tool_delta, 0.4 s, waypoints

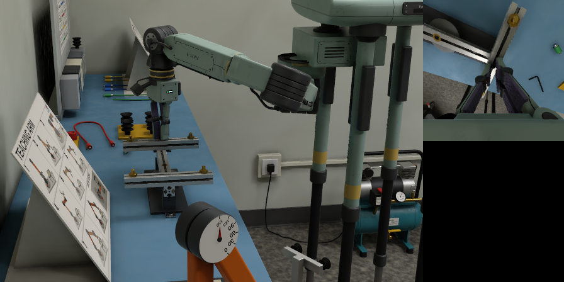R -126 489 1535, 0 100 0, -52 -1 85, 9. Base. Camera 1452, 0 32 95, 100 -1 0

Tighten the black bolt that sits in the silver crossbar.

R503494500500500611491 B500500500
